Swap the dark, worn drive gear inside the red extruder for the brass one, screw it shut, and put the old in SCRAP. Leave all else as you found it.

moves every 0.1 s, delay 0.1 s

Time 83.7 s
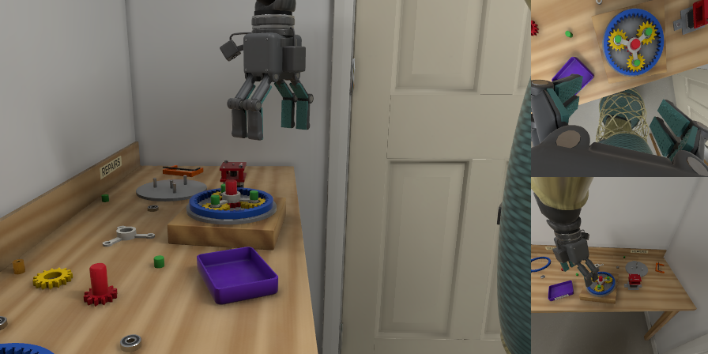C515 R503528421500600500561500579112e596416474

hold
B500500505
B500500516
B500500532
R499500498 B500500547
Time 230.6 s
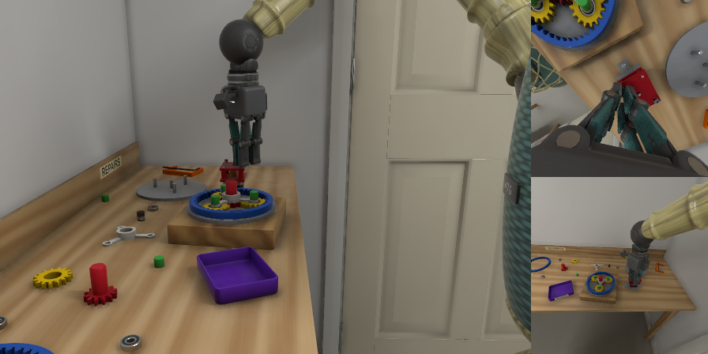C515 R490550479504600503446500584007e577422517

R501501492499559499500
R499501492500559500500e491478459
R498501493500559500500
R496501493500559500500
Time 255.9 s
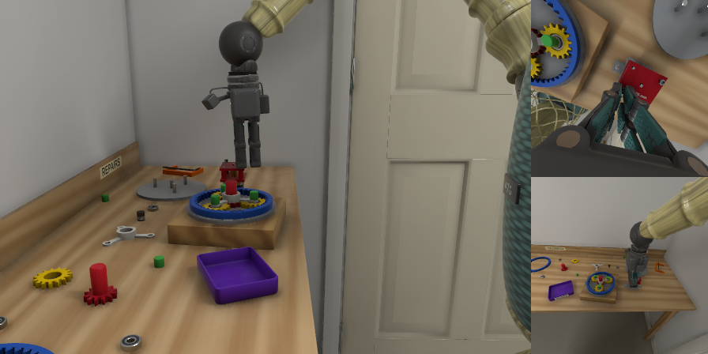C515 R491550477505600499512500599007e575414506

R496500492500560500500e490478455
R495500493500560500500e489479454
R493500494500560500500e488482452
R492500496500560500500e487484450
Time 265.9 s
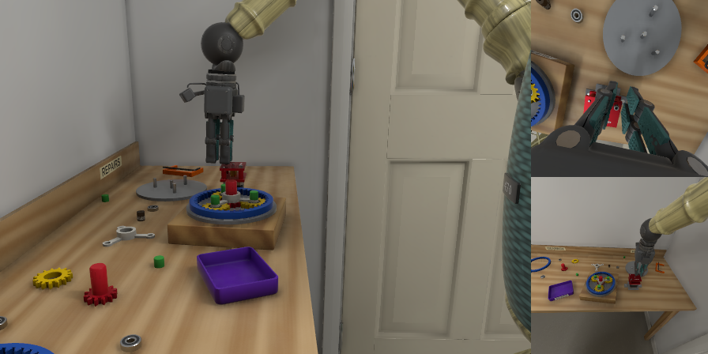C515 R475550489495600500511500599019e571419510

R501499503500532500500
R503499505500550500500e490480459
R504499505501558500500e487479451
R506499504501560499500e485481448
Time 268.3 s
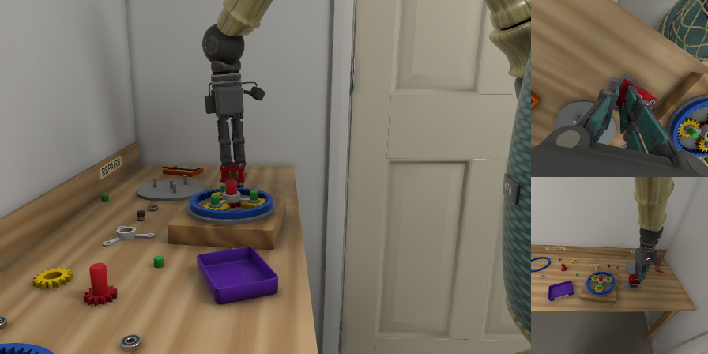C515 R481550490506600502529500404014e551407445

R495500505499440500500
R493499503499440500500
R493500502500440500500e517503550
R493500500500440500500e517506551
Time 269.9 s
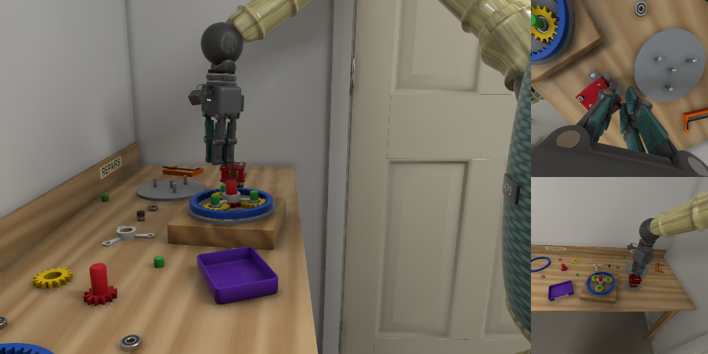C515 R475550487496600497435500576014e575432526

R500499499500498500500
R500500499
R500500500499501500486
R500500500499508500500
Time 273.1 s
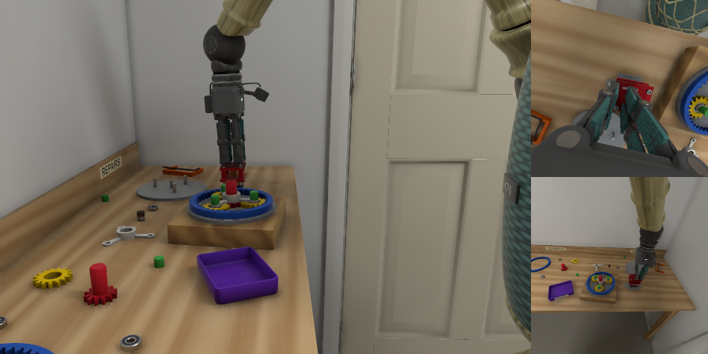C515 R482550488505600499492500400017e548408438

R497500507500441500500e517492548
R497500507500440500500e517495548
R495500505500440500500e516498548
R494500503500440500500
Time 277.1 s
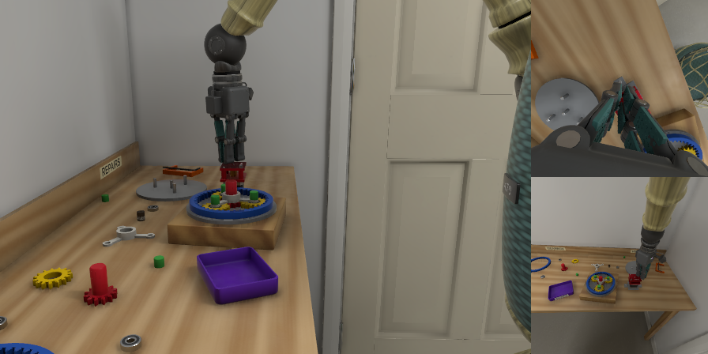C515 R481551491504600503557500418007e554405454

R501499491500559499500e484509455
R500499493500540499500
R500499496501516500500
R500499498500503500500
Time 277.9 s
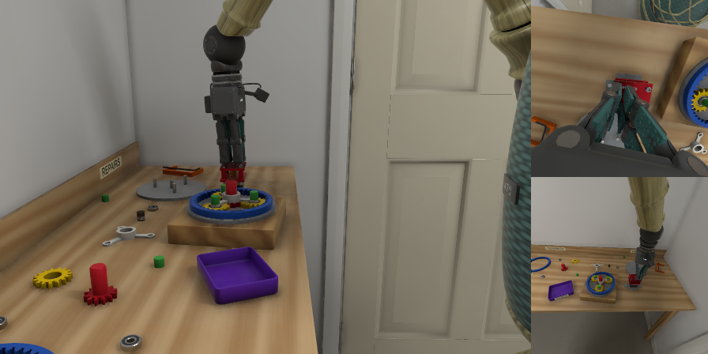C515 R482551488505600499479500402007e548409436

R500500503499468500500
R499501506499451500500e514492539
R498500508500442500500e517492546
R498500507500442500500e516494546
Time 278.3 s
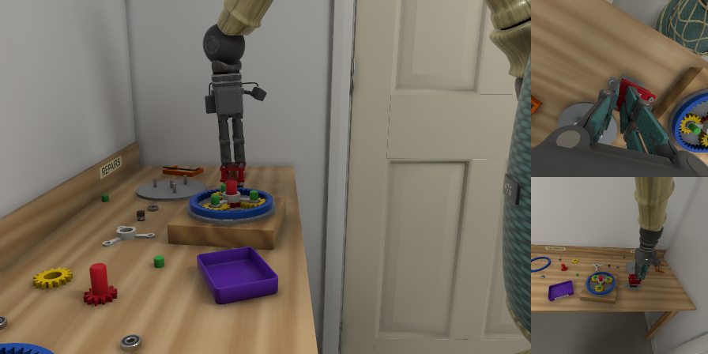C515 R481550489505600501523500403014e551407445

R495500505500442500500e515497546
R494500504500442500500e515500547
R493500503500442500500e516503547
R493500501500442500500
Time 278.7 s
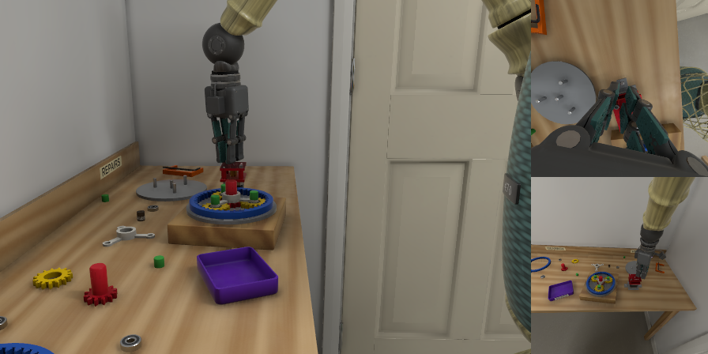C515 R480550492503600505589499455014e558405465

R493500499499442500500
R493500498499442500500e515511552
R494500497500442501500e515514552
R495500496500442501500e515518551
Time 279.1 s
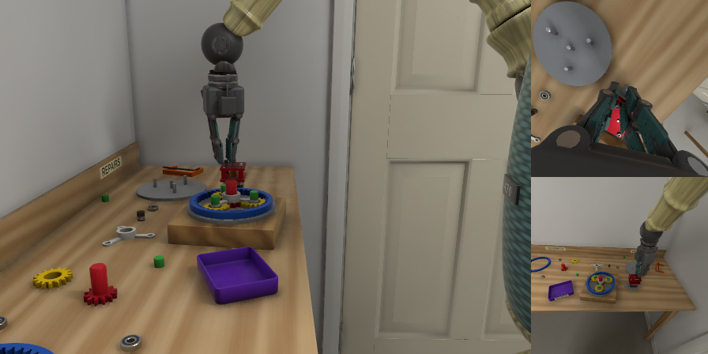C515 R477550492499600505592499539014e564409486

R496500493500442500500e514522550
R496500494500446500500
R498500496500466500500
R500500498500488500500
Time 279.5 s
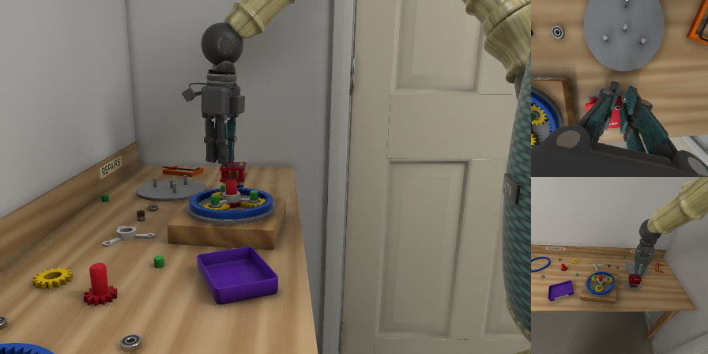C515 R475550490495600502531500595014e570417506

hold
hold
R500501501500506500486
R500500503500514500500
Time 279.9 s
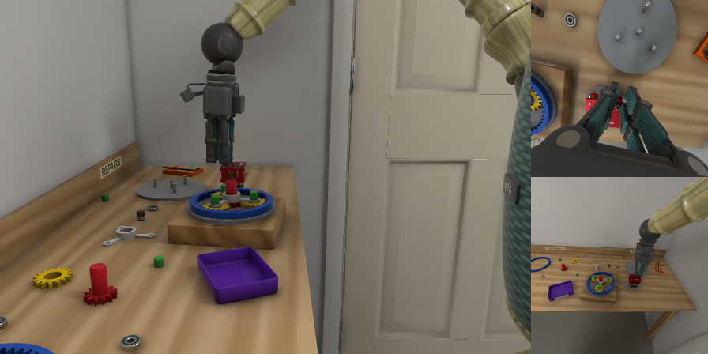C515 R475550489495600501521500598014e570418509

R501500504500532500500e494488477
R503500505500549500500e490482463
R505500505500557500500
R506500504500558500500
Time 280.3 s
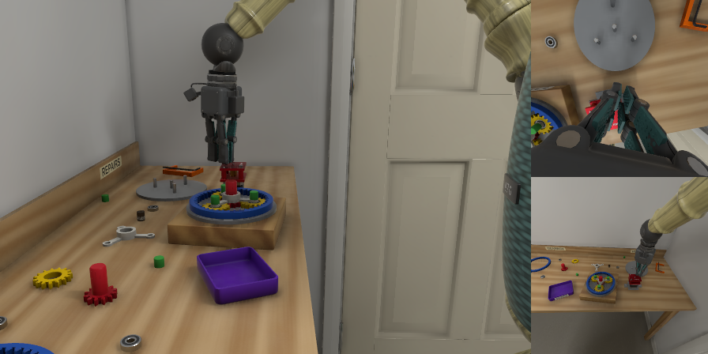C515 R476551491496600503569500572007e567411494

R507500503501559500500e484484447
R507500502501558499500e484488448
R507500500501558499500e484491447
R507500498501558499500e483494448
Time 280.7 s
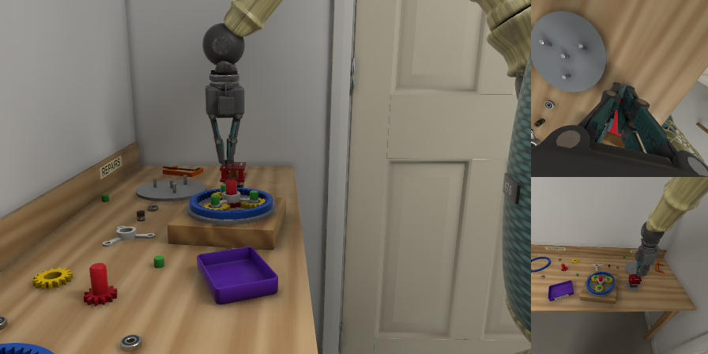C515 R478551492500600504600500504007e562407479

R507500497501558499500e483496449
R506500496501558499500e483499450
R505500494501558499500e483503451
R504500493501558499500e483505451
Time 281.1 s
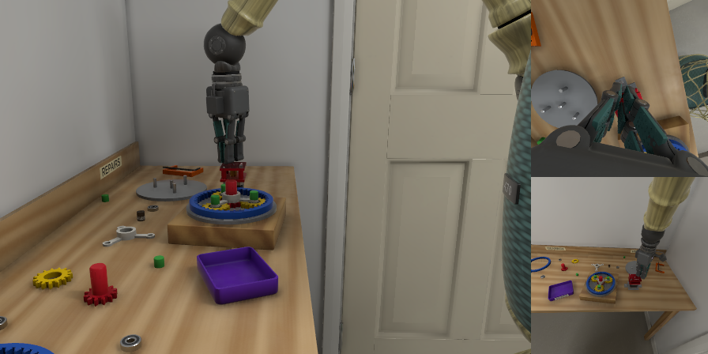C515 R481551491503600502568499426007e555405458

R503500493501558499500e483508452
R501500493501554499500e483510455
R501500495501534499500e489507470
hold
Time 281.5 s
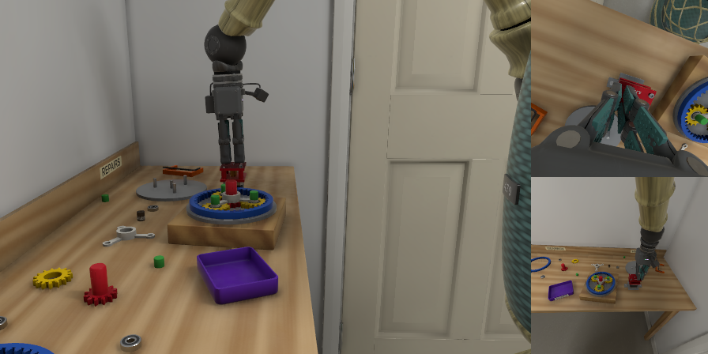C515 R482551488505600499490499401007e549408440

R501500499
hold
R501500500500498499510
R501500500500494499507
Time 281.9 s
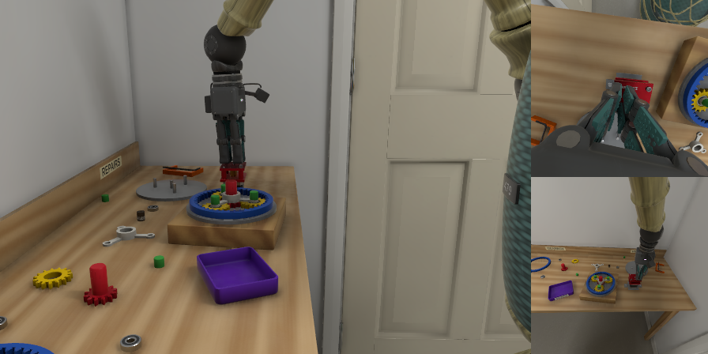C515 R482551488505600499478500402007e548409436

R501500501500486500500
R501500503499468500500
R500500506500451499500
R498501508500443500500e515493545
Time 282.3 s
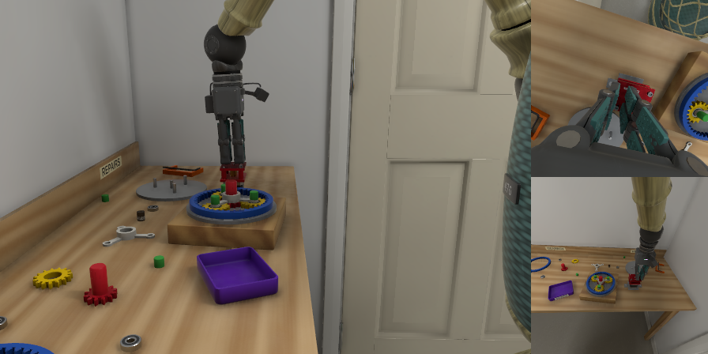C515 R482550489505600500502500400014e550407441

R496501507500441500500e517495549
R495501506500441500500e516498548
R495501504500442500500e515500547
R494501502500442500500e515502548
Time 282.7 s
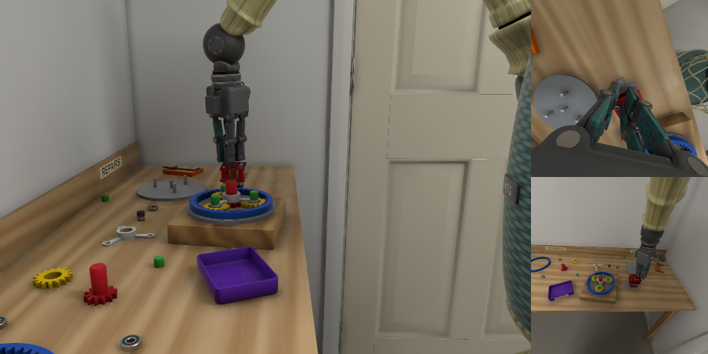C515 R480550492503600504577500437014e556405460

R493501502500442500500e515506548
R493501500500442500500e515509548
R493501498500442500500e515512549
R493501497500442500500
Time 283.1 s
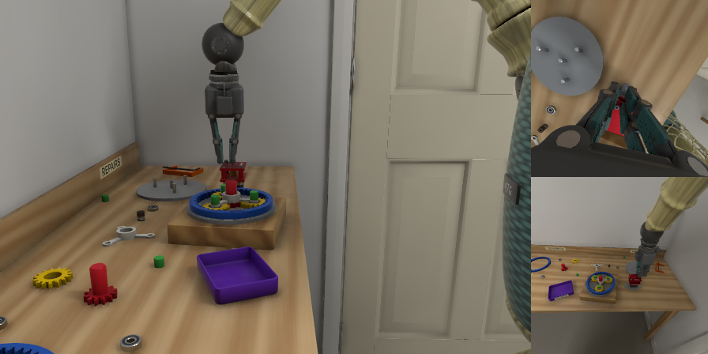C515 R478550492500600505598500518014e563407481

R494501496500442500500
R496501494500442500500e514522551
R497501493500445500500
R499501496499466500500
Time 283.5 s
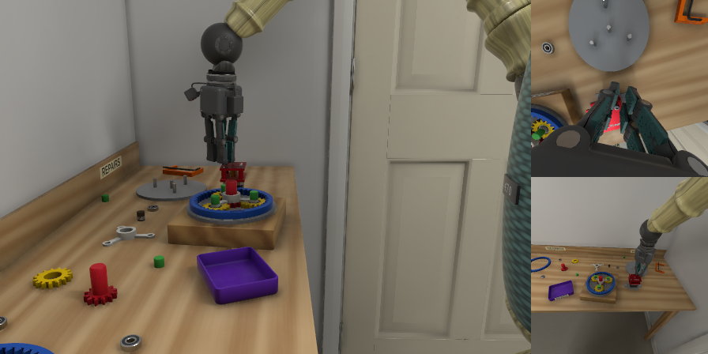C515 R475550490496600502540500591014e570417507

R500501498500488500500
hold
R500501499500500500500
hold
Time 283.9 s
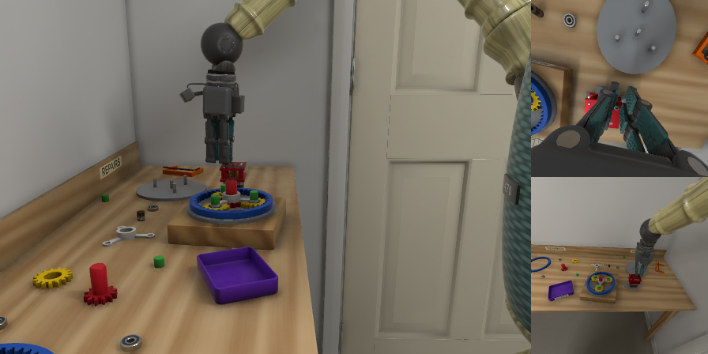C515 R475550489495600501521500598014e571419509

hold
R500500500500506500486
R501500501500515500500
R502500503500532500500
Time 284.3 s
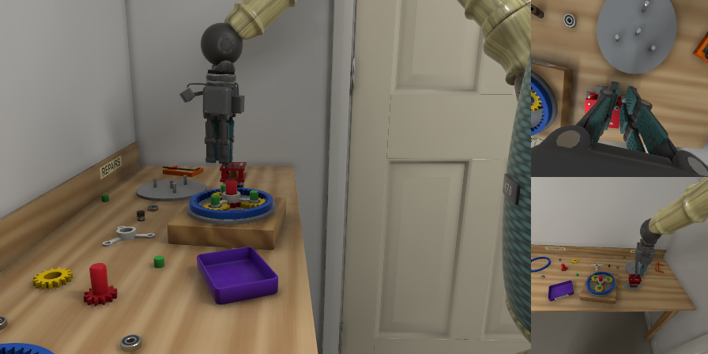C515 R475550490495600501526501596009e570418507

R504500504501549500500e489479460
R505500505501557500500e487478452
R506500504500559499500e486481448
R507500502500559499500e484484447
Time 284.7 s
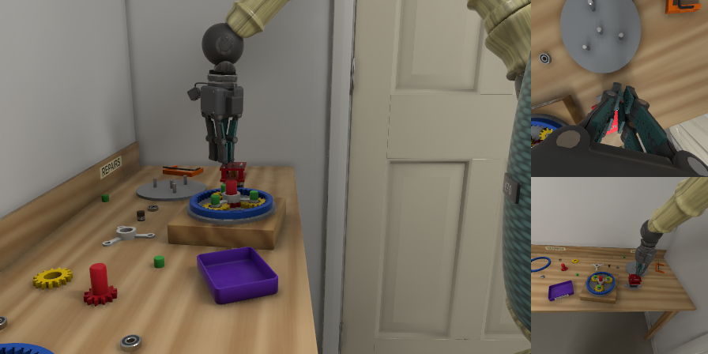C515 R476550492496600503576501565007e567411495

R508500501501559499500e484487446
R508499499501558499500e483490447
R507499498501558499500e483494449
R507499496501558499500e483497450
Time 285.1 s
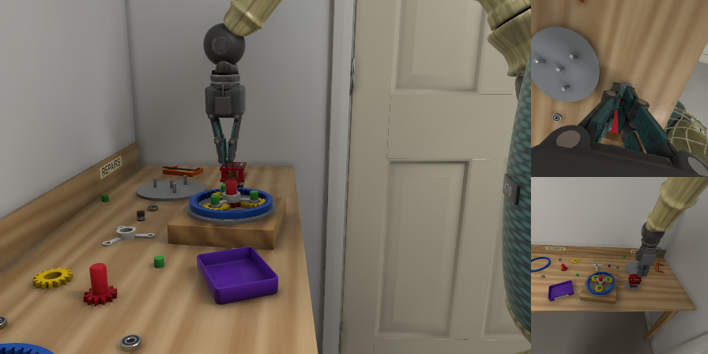C515 R479551493500600504598500483007e561406474

R506499495501558499500e483500450
R505499494500558499500e483503452
R503499493500558499500e483505453
R502499492501557499500e483507454
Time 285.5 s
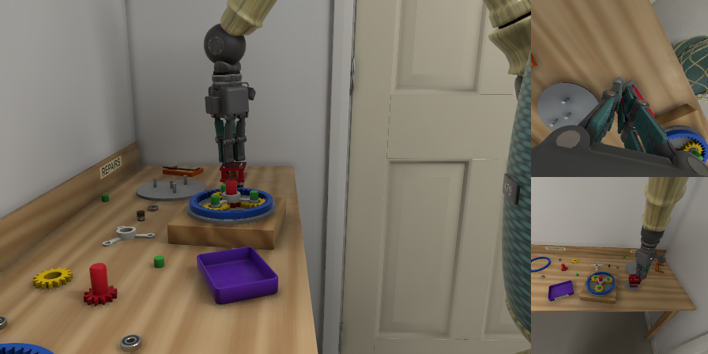C515 R482551490505600501540499408007e552406448

R500499493501554500500
R500499495500534500500
R500499498500512500500
hold
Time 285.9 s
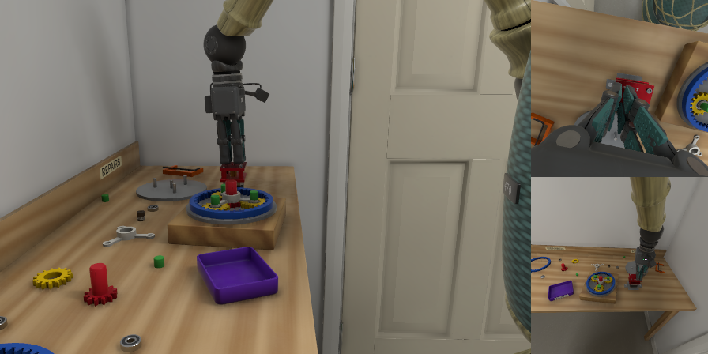C515 R482551488505600499480500402007e548408437

hold
hold
R500499500500494500510
R500499501500486500507
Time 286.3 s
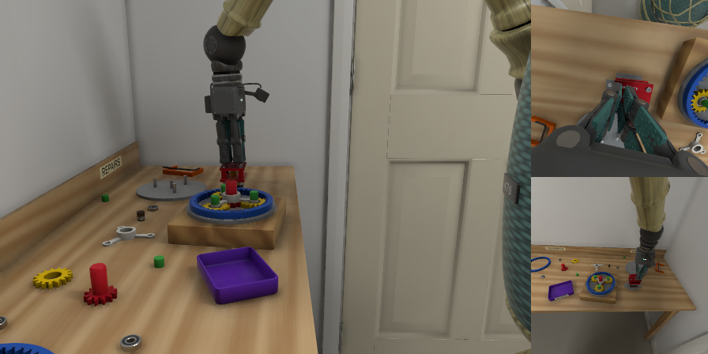C515 R482551488505600499480500402007e548409437

R500500504500468500500
R500500507500451500500e514493539
R498500507500443500500e517493546
R497500507500442500500
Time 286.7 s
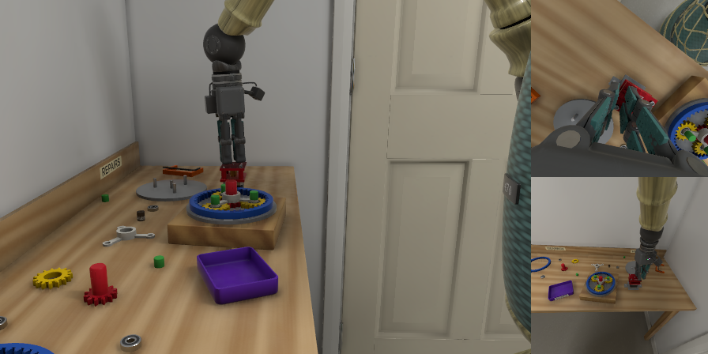C515 R482550490505600502534500406014e551406446

R495500505500442500500
R494500503500442500500e515500548
R494500503500442500500
R493500502499442500500
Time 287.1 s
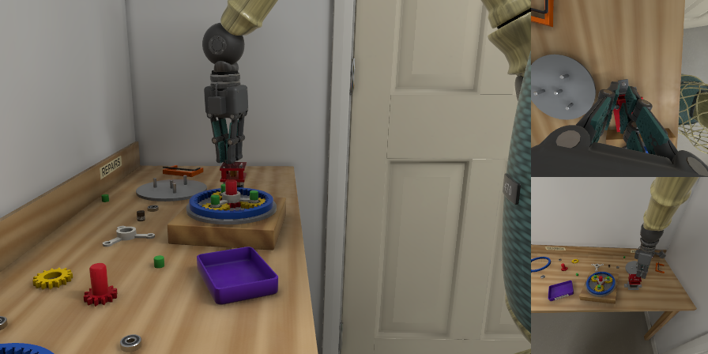C515 R479550492502600505594500465014e558405465

R493500499499442500500e516509550
R493500498500442500500e516512550
R494500497500442500500e515515550
R494500495500442500500e514518550
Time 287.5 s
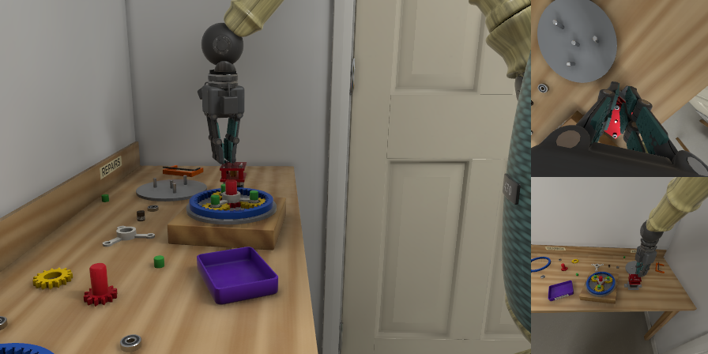C515 R476550492498600504581500558014e566411492

R495500494500442500500e514522550
R497501494500446500500
R499500496499466500500
hold
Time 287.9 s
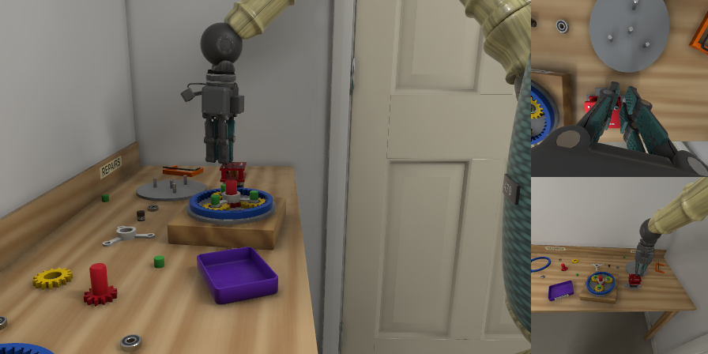C515 R475550490495600501522500598014e571419509

hold
hold
hold
hold
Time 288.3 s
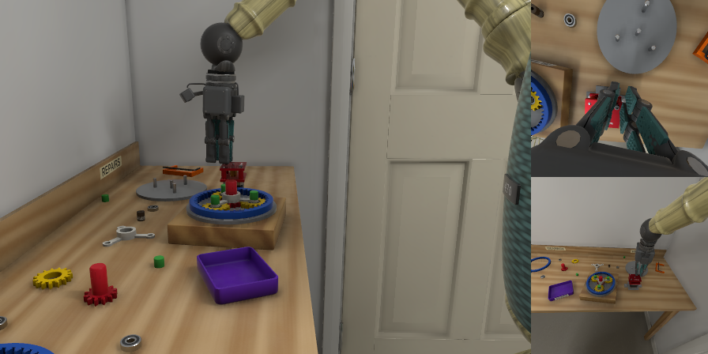C515 R475550490495600501521500598014e571419510

R500500500500505501486
R501500501501514501500
R502500503501532500500e493485474
R504500505500549499500
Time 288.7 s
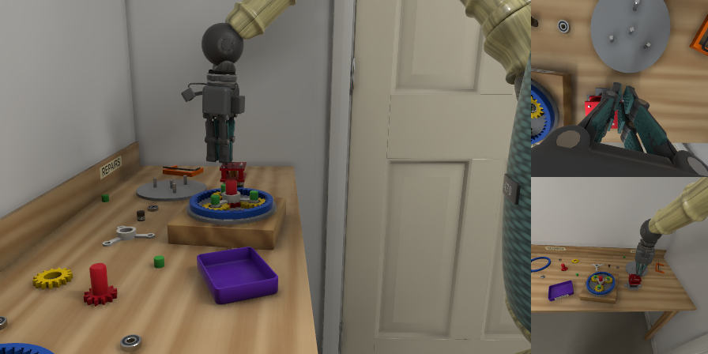C515 R475550490495600502535500594007e570417507

R505500505500557500500
R506500504500558500500
R507500502500559499500e485485449
R508500501501559499500e484488450
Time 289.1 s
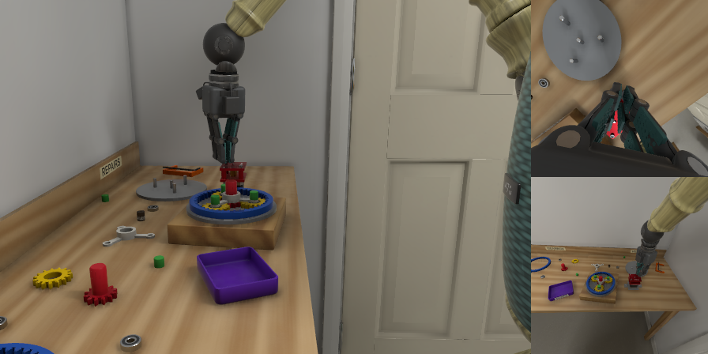C515 R477550492497600504593501536007e565409489

R508500499501558499500e483491449
R507500498501558499500e483494448
R507500496500558499500e483498449
R506500495500558499500e483500451
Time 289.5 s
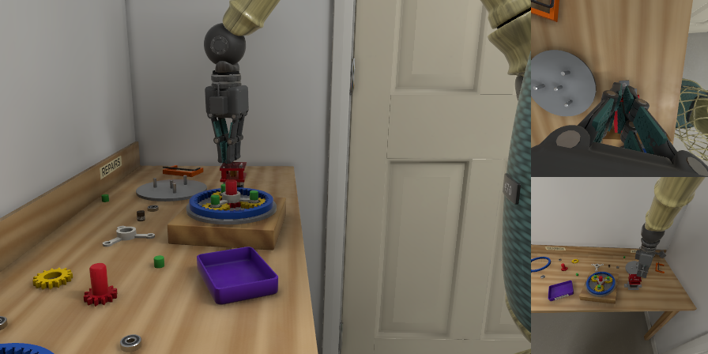C515 R480551492502600504588500452007e559405469

R505500494501558499500e482502452
R503500493501558499500e482505452
R502500492500558499500e483508454
R500500493500554500500e484510458
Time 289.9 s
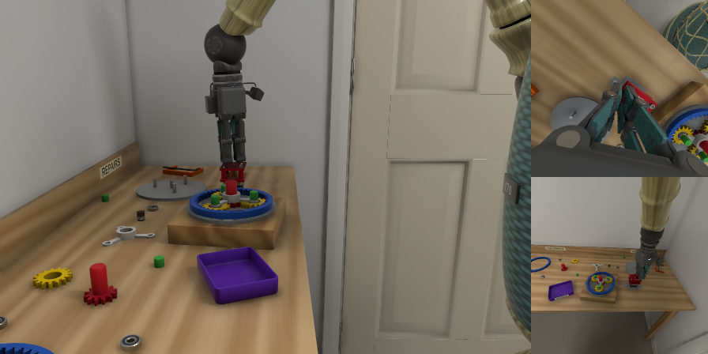C515 R482551490505600501519500402007e552406449

R500500495501533500500e490507473
R500500498501512499500e495503489
hold
R500500500
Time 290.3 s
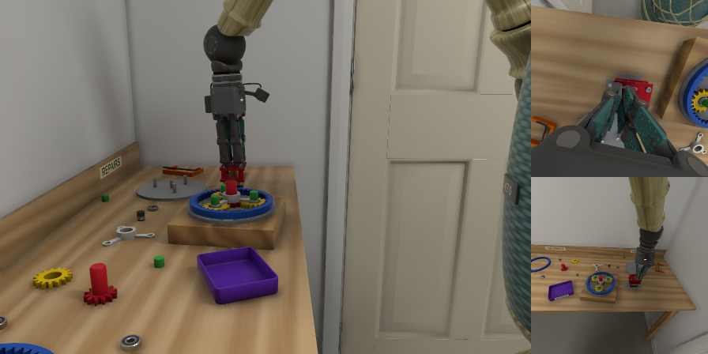C515 R482551488505600499478500402007e548408437

R500500500500498500510
R500500500500494500507
R500500501500486500500
R500500504500468500500
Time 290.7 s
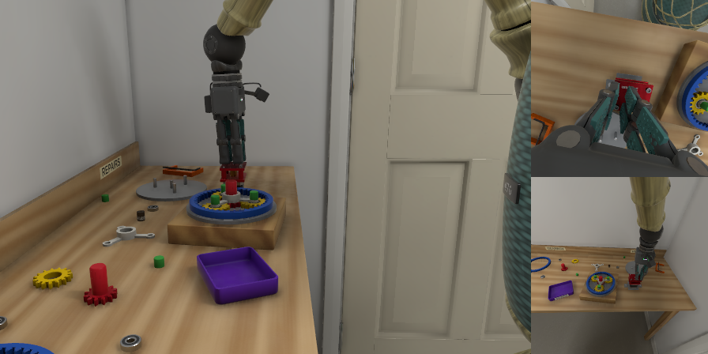C515 R482550488505600499484500401014e548408438

R500500507500451500500
R499500508500443500500e516493545
R497500506500442500500e517495548
R495500505500442500500
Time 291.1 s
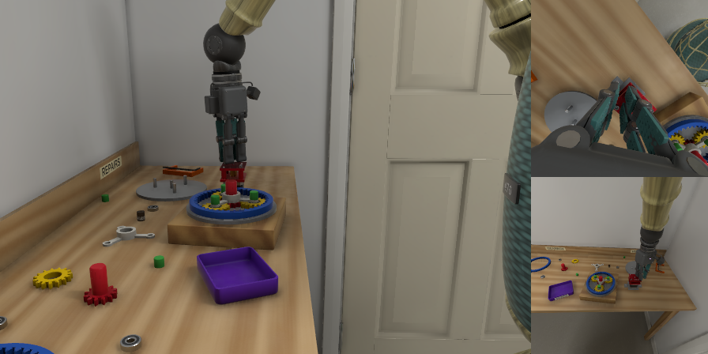C515 R481550491505600503553500415014e553406451

R494500504500442500500
R493500503500442500500e515503548
R493500501500442500500e516506551
R493500500500442500500
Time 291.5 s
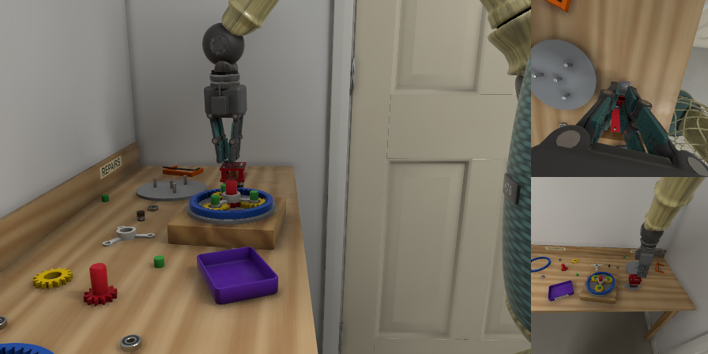C515 R478550492500600505600500497014e561406476

R493500498500443500500
R493500496500443500500e515516551
R495500495500442500500
R496501495499442500500
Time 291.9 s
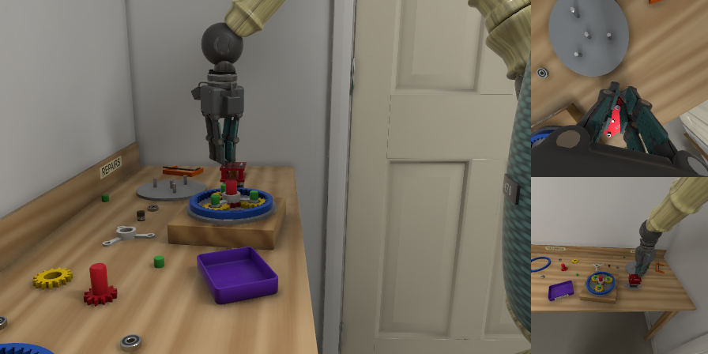C515 R476550491497600504575500567014e566410492

R497501494500446500500
R498501496500466500500e507516529
R500501498500488500500
hold
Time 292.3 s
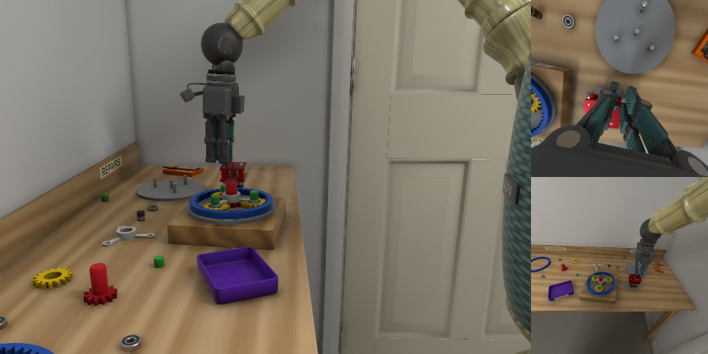C515 R474550490495600501521500598014e571419510

hold
R500500499500500500487
hold
hold
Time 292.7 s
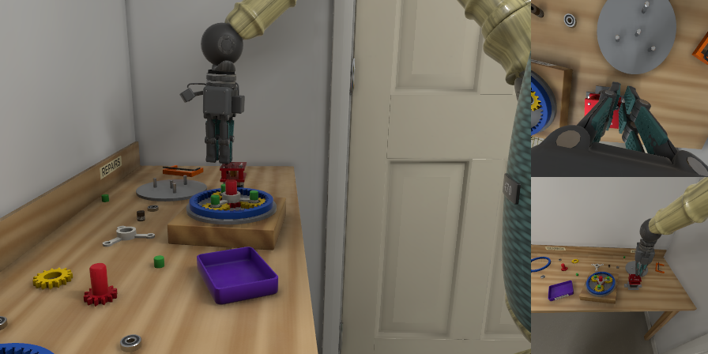C515 R474550489495600501520500598007e571419510

R500500500500501500500
hold
hold
R502500502500523500500
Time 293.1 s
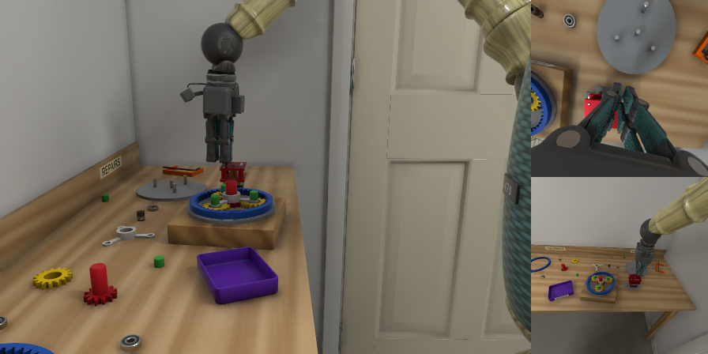C515 R474550490495600501521500598007e571419510

R503500505500546500500e490480463
R504500505501555499500e487478454
R505500504501556499500e486480451
R506500503500556500500
